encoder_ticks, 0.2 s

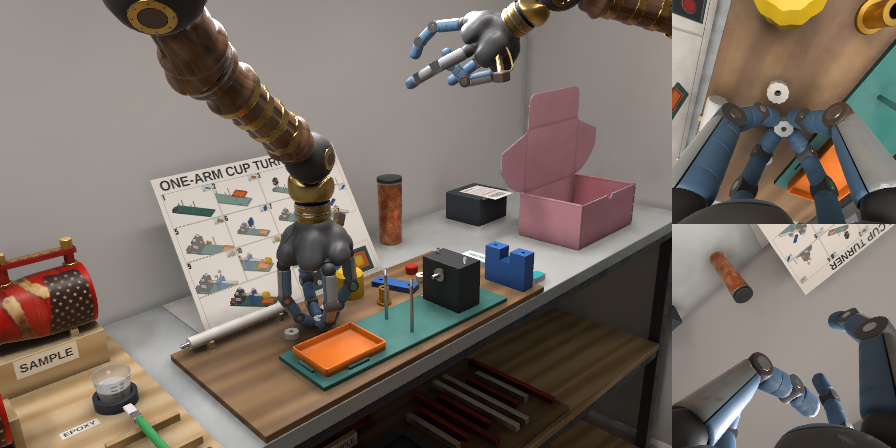R joints 83 52 -103 133 22 -61 37, 679 -241 389, 79 21 -58, 56 15 82, 18, tips 0 34 122, 71 16 184, 0 72 179, -77 0 179. L joints 30 70 -126 85 69 -54 141, 618 131 31, 0 0 -100, -29 -96 0, 19, tips 0 19 178, 19 0 177, 0 -19 178, -19 0 178. Torso joints 564. Base. Camera -145 686 515, 74 -59 -32, -63 -77 -5
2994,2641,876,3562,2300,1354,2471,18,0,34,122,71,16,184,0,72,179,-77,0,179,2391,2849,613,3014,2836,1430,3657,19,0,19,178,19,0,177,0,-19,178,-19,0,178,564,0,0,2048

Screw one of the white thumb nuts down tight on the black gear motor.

2994,2641,876,3562,2300,1354,2471,18,0,35,121,71,16,184,0,72,179,-77,-1,179,2391,2849,613,3014,2836,1430,3657,4,0,8,171,2,0,168,0,-2,168,-2,0,168,564,0,0,2048
